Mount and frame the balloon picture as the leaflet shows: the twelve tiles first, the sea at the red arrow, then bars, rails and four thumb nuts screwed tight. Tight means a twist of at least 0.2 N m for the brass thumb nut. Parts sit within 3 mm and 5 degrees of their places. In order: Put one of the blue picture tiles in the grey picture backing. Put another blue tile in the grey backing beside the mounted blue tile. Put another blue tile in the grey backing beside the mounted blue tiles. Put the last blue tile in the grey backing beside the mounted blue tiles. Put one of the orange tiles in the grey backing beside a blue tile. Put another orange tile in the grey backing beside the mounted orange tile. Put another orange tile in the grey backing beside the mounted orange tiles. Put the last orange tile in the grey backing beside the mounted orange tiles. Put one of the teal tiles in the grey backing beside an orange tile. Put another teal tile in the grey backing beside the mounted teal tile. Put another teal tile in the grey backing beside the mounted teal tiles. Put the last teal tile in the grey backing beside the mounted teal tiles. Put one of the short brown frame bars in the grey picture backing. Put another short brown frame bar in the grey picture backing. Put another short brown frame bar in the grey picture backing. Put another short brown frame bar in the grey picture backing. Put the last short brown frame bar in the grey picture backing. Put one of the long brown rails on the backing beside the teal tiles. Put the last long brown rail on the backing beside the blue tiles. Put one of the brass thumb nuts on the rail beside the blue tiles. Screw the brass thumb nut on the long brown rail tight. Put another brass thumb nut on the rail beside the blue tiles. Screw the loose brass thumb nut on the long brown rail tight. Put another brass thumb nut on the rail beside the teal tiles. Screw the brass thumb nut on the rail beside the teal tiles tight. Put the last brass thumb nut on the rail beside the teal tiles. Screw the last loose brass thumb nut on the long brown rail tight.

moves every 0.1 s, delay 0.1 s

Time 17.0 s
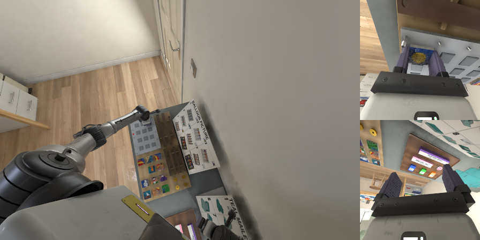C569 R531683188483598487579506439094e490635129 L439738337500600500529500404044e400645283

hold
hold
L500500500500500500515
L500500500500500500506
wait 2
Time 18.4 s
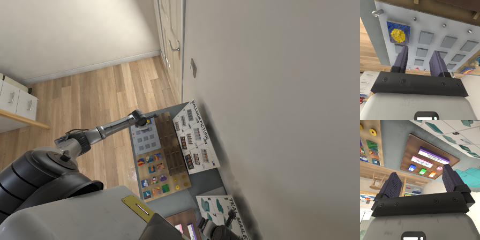C569 R531683188483598487579506439094e490635129 L437728317500600500530500405050e383640272

L494501435
L494501436500499500500
L495500436
L494501435499499500500
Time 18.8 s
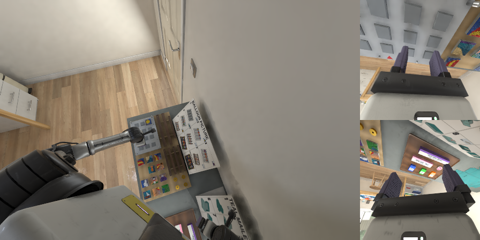C569 R531683188483598487579506439094e490635129 L435728291500600501531501405050e374638258

L494501436499499500500
L495504443500499500500
L496507452500499500500
L498511469
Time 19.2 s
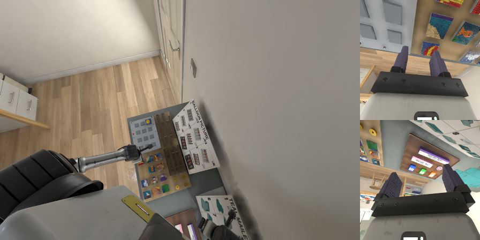C569 R531683188483598487579506439094e490635129 L432730267500600500533500405050e371636243

L499515485
L500512497
hold
hold
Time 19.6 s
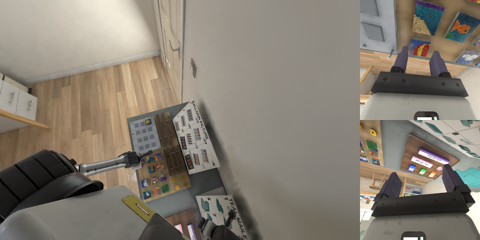C569 R531683188483598487579506439094e490635129 L432734264500600500533500406050e372637241

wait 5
L500500501
hold
hold
hold
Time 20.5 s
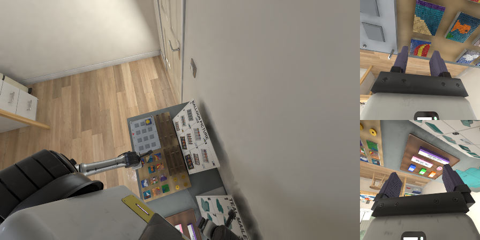C569 R531683188483598487579506439094e490635129 L432734264500600500533500406050e372637241

L499509500
L499517500
L500519499
L501515499
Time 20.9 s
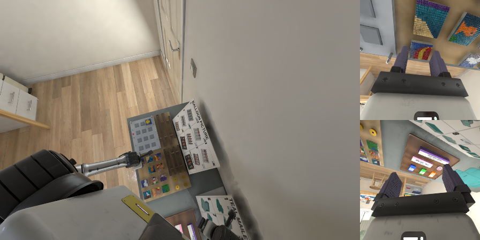C569 R531683188483598487579506439094e490635129 L432739264500600500533500406050e375640241

L500508500
hold
L500500500
hold
L500500500500499500460
L500500500500499500460
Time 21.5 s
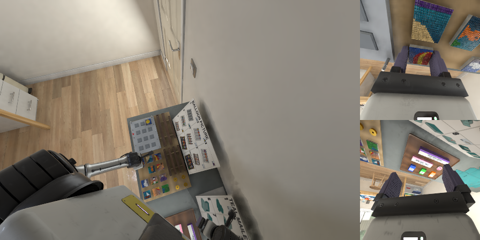C569 R531683188483598487579506439094e490635129 L432742264500600500533500406050e376641241

L500500500500500500460
L500500500500500500460
L500498500500500500490
L500488500500500500490
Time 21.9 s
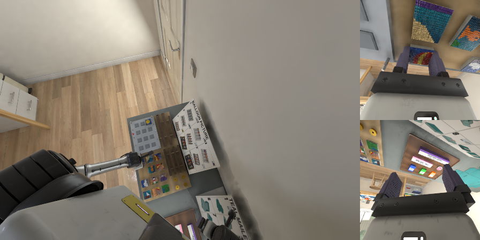C569 R531683188483598487579506439094e490635129 L432741264500600500534500406044e376640240

L500477503500500500490
L503470519
L507470538500501500500e494494522
L511480555
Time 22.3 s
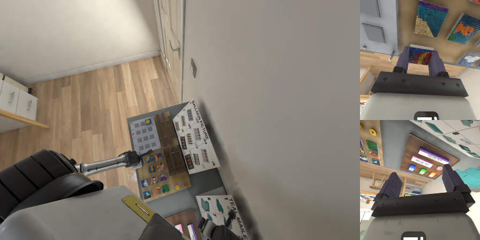C569 R531683188483598487579506439094e490635129 L433732268500600500533500406044e372637245

L512492561500502500500
L513499565
L513499565500501500500
L512500565500501500500
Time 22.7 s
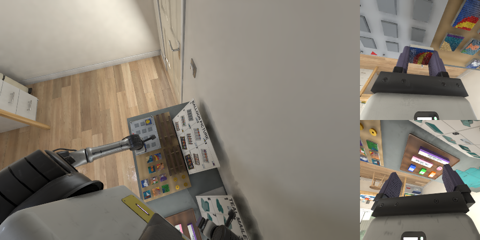C569 R531683188483598487579506439094e490635129 L438729293500600500531500405044e378640261

L511501563
L511504556500501500500
L509508546
L505514527501501500500
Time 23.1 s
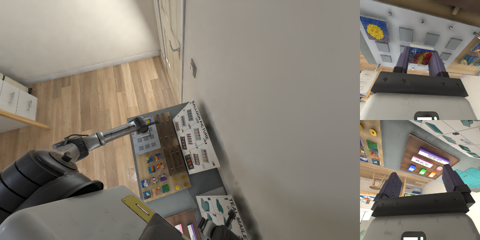C569 R531683188483598487579506439094e490635129 L442730318500600499530499405044e389643274

L502516511
L500512500
L500505500
hold
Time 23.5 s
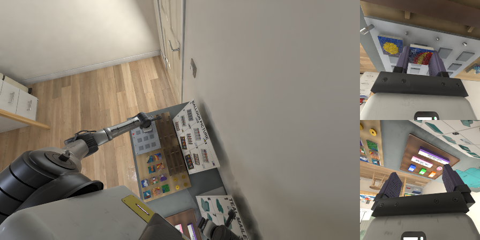C569 R531683188483598487579506439094e490635129 L443735323500600500529500404044e393645275

hold
hold
L500501500
L500503500
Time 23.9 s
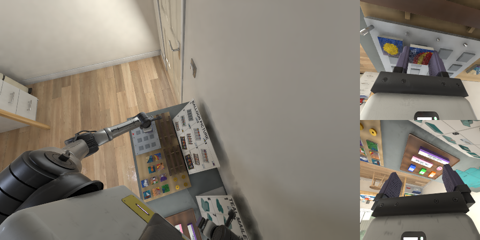C569 R531683188483598487579506439094e490635129 L443735323500600500529500404044e393645275

L501504500
L501504500
L500504500
L499504500
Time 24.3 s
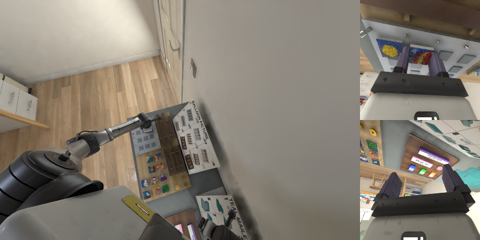C569 R531683188483598487579506439094e490635129 L443737323500600500529500404044e394646275

L500504500
L500504500
L500504500
L499503500
